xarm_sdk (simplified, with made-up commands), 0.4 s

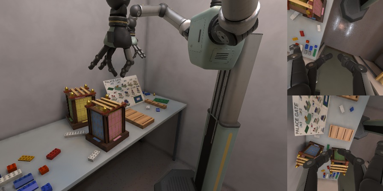R 497 -305 489, -1 0 -100, -92 39 1, 12, tips 0 -16 145, 23 102 129, 0 14 147, -23 101 131. L 499 313 497, 1 0 -100, -93 38 -1, 12, tips 0 15 145, 23 -95 136, 0 -14 147, -23 -103 129. Base. Camera 420 837 604, -3 -94 -34, -100 1 4
right.set_servo_cartesian([497.0, -305.2, 489.3, 179.4, -0.3, -112.9])
right.set_gripper_position(79)
right.move_thumb(0.0, -15.6, 145.1)
right.move_index(23.0, 102.3, 129.4)
right.move_middle(0.0, 13.8, 146.6)
right.move_ring(-23.0, 101.0, 130.7)
left.set_servo_cartesian([498.6, 313.4, 497.2, -179.7, 0.1, -112.2])
left.set_gripper_position(79)
left.move_thumb(0.0, 15.3, 145.1)
left.move_index(23.0, -94.5, 136.0)
left.move_middle(0.0, -14.2, 146.7)
left.move_ring(-23.0, -102.5, 129.3)
base.move(0.0, 0.0, 0.0)

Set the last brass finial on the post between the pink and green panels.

right.set_servo_cartesian([498.9, -304.1, 488.6, 179.4, -0.4, -112.9])
right.set_gripper_position(78)
right.move_thumb(0.0, -15.4, 144.9)
right.move_index(23.0, 102.8, 129.7)
right.move_middle(0.0, 13.7, 146.6)
right.move_ring(-23.0, 102.6, 128.9)
left.set_servo_cartesian([500.6, 314.5, 495.9, -179.9, 0.1, -112.2])
left.set_gripper_position(78)
left.move_thumb(0.0, 15.3, 145.0)
left.move_index(23.0, -98.4, 132.6)
left.move_middle(0.0, -13.9, 147.0)
left.move_ring(-23.0, -102.7, 129.2)
base.move(-21.9, -47.6, 4.8)
